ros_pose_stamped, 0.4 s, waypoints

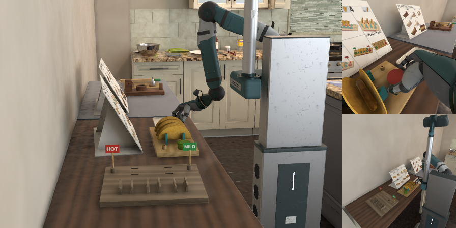R 218 432 56, -27 63 -72, 92 38 -1, 44, tips 15 7 124, 15 87 126, 6 43 74. Base. Camera -1738 689 597, 96 -12 -25, -12 -99 -1
pose: {position: {x: 0.2183, y: 0.4325, z: 0.0564}, orientation: {x: -0.516, y: -0.772, z: -0.203, w: 0.311}}
gripper: {position: 0.0436}
thumb: {thumb_x: 0.0150, thumb_y: 0.0065, thumb_z: 0.1244}
index: {index_x: 0.0151, index_y: 0.0868, index_z: 0.1255}
middle: {middle_x: 0.0062, middle_y: 0.0434, middle_z: 0.0740}
base: {forward: 0.0000, left: 0.0000, turn_left: 0.000}

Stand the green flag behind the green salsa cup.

pose: {position: {x: 0.2144, y: 0.4403, z: 0.1232}, orientation: {x: -0.487, y: -0.804, z: -0.194, w: 0.281}}
gripper: {position: 0.0187}
thumb: {thumb_x: 0.0150, thumb_y: 0.0239, thumb_z: 0.1244}
index: {index_x: 0.0151, index_y: 0.0666, index_z: 0.1256}
middle: {middle_x: 0.0062, middle_y: 0.0434, middle_z: 0.0741}
